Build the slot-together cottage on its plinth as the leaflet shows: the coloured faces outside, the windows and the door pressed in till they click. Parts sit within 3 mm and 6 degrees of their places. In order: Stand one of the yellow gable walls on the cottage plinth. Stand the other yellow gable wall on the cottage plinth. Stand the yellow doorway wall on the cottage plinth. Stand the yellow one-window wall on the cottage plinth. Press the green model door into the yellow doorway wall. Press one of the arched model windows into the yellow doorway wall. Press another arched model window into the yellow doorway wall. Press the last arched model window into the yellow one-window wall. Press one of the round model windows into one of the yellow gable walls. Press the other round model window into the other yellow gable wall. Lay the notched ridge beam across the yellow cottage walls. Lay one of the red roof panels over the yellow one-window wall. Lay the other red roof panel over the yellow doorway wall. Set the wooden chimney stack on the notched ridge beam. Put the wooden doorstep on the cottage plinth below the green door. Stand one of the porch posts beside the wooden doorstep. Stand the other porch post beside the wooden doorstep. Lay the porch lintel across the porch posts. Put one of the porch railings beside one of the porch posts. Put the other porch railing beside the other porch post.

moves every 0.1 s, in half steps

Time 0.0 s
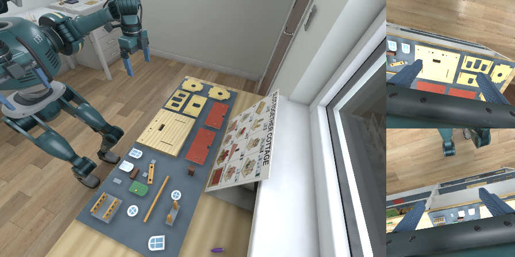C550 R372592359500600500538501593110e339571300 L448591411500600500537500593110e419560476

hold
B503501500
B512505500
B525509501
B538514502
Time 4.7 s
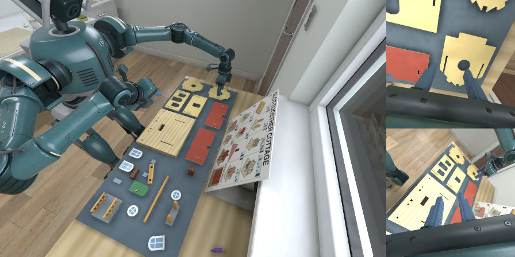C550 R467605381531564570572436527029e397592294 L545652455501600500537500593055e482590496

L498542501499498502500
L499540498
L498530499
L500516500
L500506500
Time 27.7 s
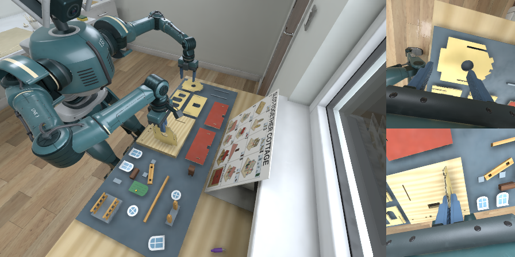C550 R474635364502600500463501407003e421588310 L497651483500600500593500463069e447590539

R501508504
R501510502499500502500
R501510502
R501506502
R500506500
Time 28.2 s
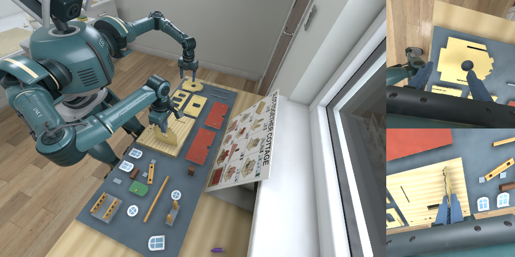C550 R475637364501600498463499407003e422588311 L497651483500600500593500463069e447590539

R500506500
R500506500
R500506500
hold
R498504501
hold
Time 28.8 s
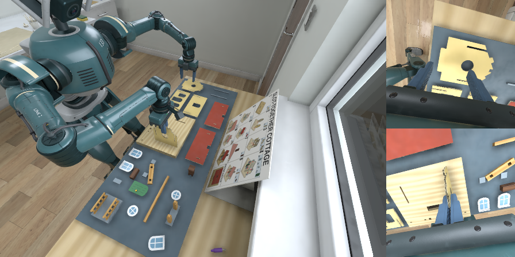C550 R475638364501600498463499407003e422589311 L497651483500600500593500463069e447590539

hold
R500500500
hold
hold
hold
R500500500500500500518
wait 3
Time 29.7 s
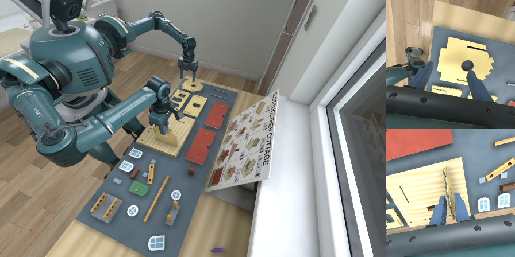C550 R475638364501600498463499407017e422589311 L497651483500600500593500463069e447590539

hold
hold
L500506500
L501520502
R500498500 L501536502499498498500
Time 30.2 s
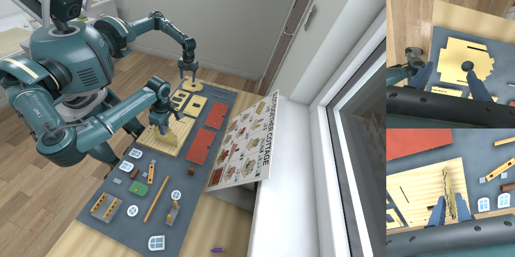C550 R475638364501600498463499407021e422589311 L497653483500600500593500463069e447590539

R500492500 L501542502
R498480501 L501538502
R499462502 L502526501498500501500
R499448502 L500514500
R498444501
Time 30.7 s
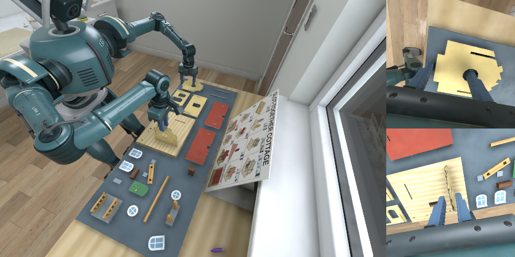C550 R475630364501600498463499407021e423585311 L497661484500600499593499464069e448591539

R500450500 L500500500
R500464500
R500478500
R500490500
hold
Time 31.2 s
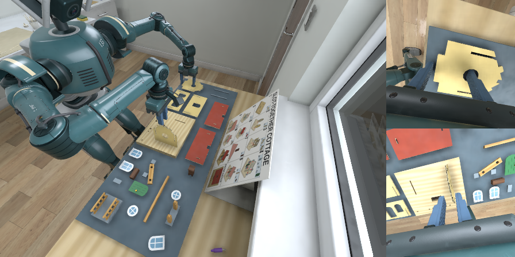C550 R474622364501600498463499407021e423581312 L497661484500600499593499464069e448591539

hold
L500500500500500500479
hold
hold
hold
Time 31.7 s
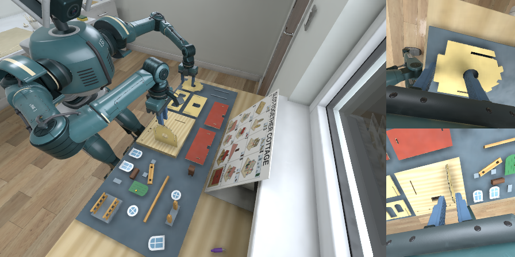C550 R475622365501600498463499407021e423581312 L497661484500600499593499464057e448591539

hold
hold
R501496512507496502500 L500494500
R505490526514494506509 L499486498
R511482545524492512500 L498474494499502498500
R516476564534488517500 L496466487496506495500
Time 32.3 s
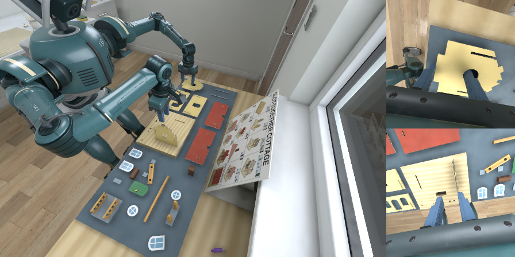C550 R476620370496600508466506406030e425582314 L497658483501600499593499463057e447591539

R520468584544484523500 L493460467487512491500
R523462593551482525500 L487458441478522488500
R521462586546482524500 L479462414468534482500
R517468572540486522500 L471464392460542476500
R513476552530490516500 L465466379452546478500
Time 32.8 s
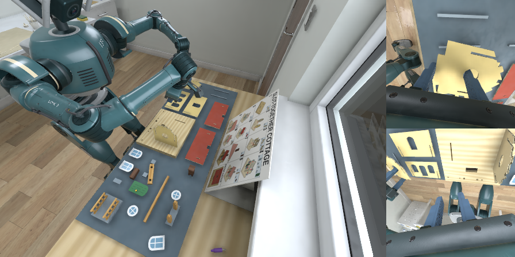C550 R481611391472586543475537410030e435586329 L492648466512596475580476445057e444589541

R507484533520494511500 L463466373448548480500
R504492515 L460466370446548484500
R502498506502498501500 L457462371445548489500
L455460373443548496500
L454462378444548500500e553518466
